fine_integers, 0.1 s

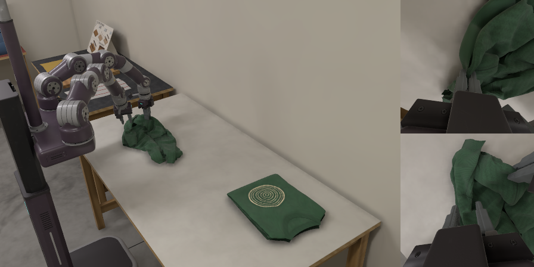R 434 270 98, 20 29 -94, 90 -44 6, 35. L 564 270 78, -1 0 -100, -82 -57 1, 7. Base. Camera -229 -1668 1137, 44 75 -50, 84 -54 -6
43419,26978,9781,-25056,-15825,-4892,3501,56382,26979,7841,27812,-14486,-142,716,0,0,0

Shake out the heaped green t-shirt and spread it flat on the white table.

43373,27545,8718,-25194,-15508,-4925,4001,56385,26976,7848,27797,-14512,-142,513,-2,2,-1
